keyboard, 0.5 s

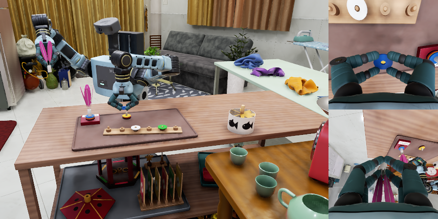R -522 250 1166, 27 79 -55, 90 0 44, 0, tips 19 -5 130, 19 8 131, -19 10 132, -19 -11 132. L -171 424 1038, 0 100 -1, -100 0 -7, 13, tips 19 14 108, 19 -15 108, -19 -15 108, -19 14 108. Base. Camera 1332, 0 37 93, 100 0 0

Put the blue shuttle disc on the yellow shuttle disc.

L> a1 f15 w51 x4
